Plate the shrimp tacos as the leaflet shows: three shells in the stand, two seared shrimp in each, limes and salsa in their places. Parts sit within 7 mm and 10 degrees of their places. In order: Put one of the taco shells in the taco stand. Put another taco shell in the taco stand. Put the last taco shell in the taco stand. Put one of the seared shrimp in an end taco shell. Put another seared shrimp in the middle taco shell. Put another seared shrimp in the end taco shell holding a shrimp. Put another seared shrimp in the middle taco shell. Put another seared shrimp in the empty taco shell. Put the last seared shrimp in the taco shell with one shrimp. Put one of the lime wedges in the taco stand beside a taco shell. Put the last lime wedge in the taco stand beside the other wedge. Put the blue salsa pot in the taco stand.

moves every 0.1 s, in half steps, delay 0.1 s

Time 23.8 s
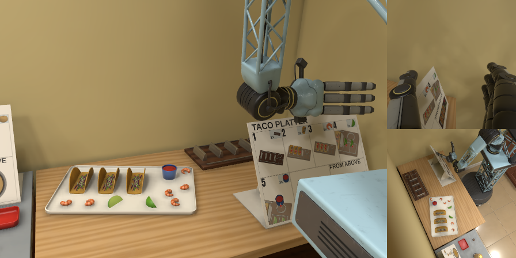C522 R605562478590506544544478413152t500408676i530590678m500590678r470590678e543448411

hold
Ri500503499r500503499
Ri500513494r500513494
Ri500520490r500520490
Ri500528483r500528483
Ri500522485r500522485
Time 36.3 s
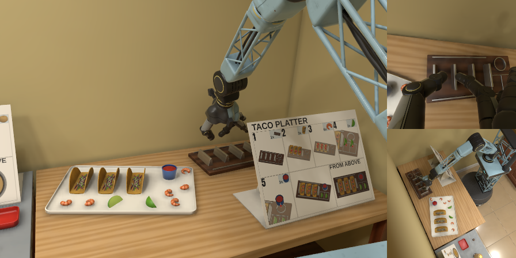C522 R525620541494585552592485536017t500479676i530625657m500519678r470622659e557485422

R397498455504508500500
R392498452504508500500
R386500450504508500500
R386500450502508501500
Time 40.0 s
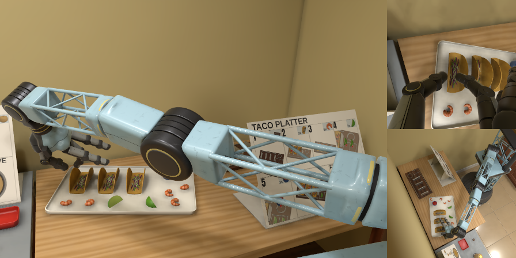C522 R407630493518588545597478505017t500479676i530625657m500519678r470622659e496571407

hold
R500500500502500501500e498490495
R498504504506500501500e488456476
R501508503509498500500
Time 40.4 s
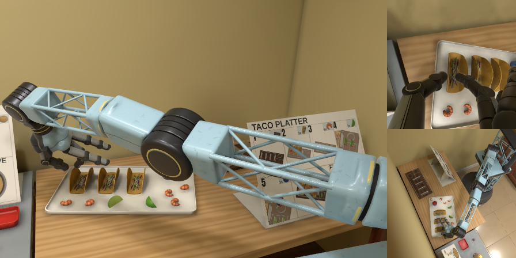C522 R407630493518587545597478505017t500479676i530625657m500519678r470622659e495568405

R503510504511498501500
R502514505512498502500
R503522508513498500500
R501524507
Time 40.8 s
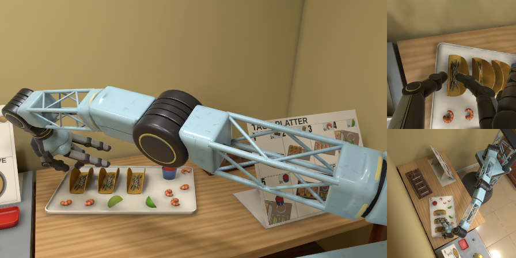C522 R407633494517584552597478504017t500479676i530625657m500519678r470622659e493558398

R501518507506500501500
R501510507
R500504500
hold
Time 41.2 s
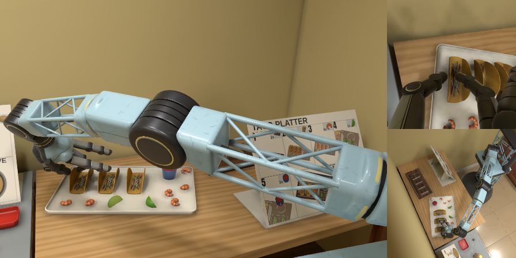C522 R407636496517582555597478503017t500479676i530625657m500519678r470622659e492559397

Rt500503500m500498500r500502498
Rt500505500m500495500
Rt500505500m500495500
Rt500505500m500495500r500503497
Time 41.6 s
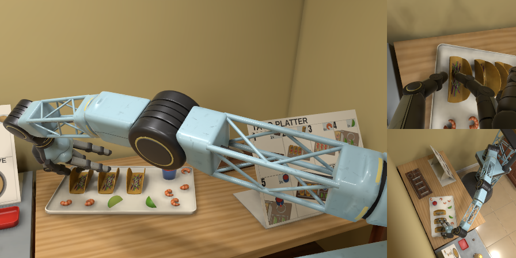C522 R407636495517582555597478504013t500481676i530625657m500517678r470622660e492559397

Rt500505500m500495500
Rt500505500m500495500
Rt500505500m500495500
Rt500501499m500498499
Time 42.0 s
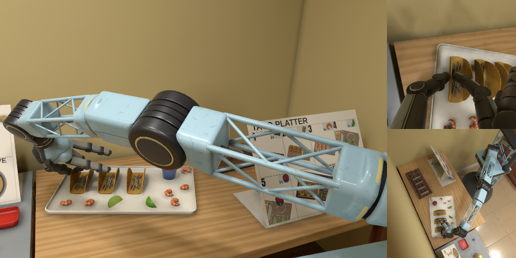C522 R407636495517582555597478504002t500486676i530625657m500511678r470621660e492559397

Rt500502498i500496503m500495497r500501499
Ri500494505r500499501
Rt500504499i500493506m500495498r500498502
Ri500493506r500498501
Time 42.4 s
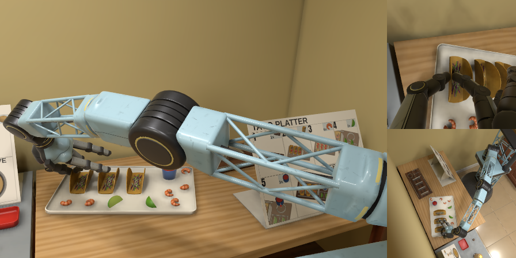C522 R407636495517582555597478504000t500487675i530621660m500510678r470620662e492559397

Ri500493505r500498501
hold
Rr500495504
Ri500498501r500494504
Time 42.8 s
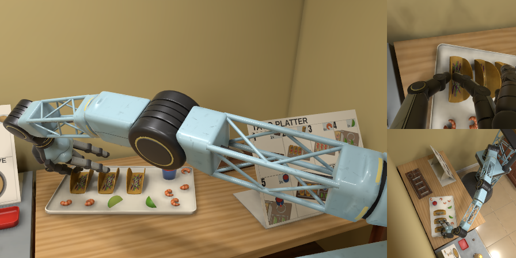C522 R407636495517582555597478504000t500488676i530612666m500510678r470617663e492559397

hold
R500496500
R500494500
R500492500
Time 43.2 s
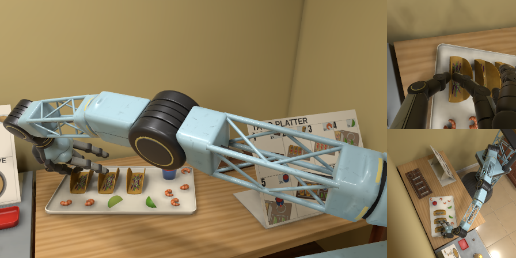C522 R407636495517582555597478504000t500488676i530611667m500510678r470611667e492559397

R502484501
R502470501
R512444504500498500500
R527422509
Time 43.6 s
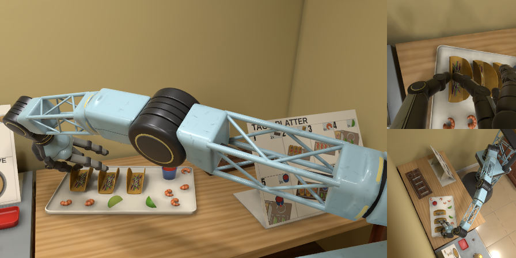C522 R407633496517582555597478504000t500488676i530611667m500510678r470611667e492557397

R549418519500498500500
R569434527499496497500
R583454535499494497500
R599468540501492498500
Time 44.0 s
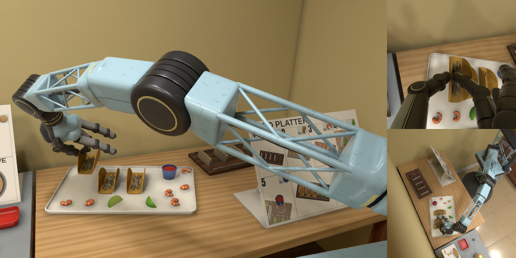C522 R418618500516582555597477507000t500488676i530611667m500510678r470611667e496532392

R612480545500492500500
R618490546498490499500
R619496549499490497500
R617498548499490497500
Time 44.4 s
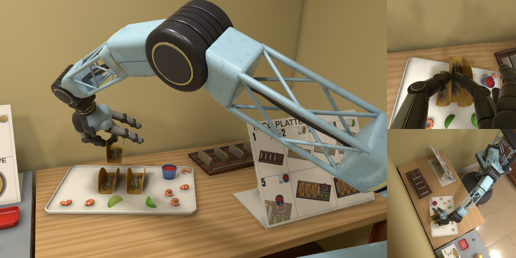C522 R436615508512582556597477512000t500488676i530611667m500510678r470611667e503517391

R618498546501492498500e549438519
R618498546500492500500
R620500547501490498500
R617498548499490497500
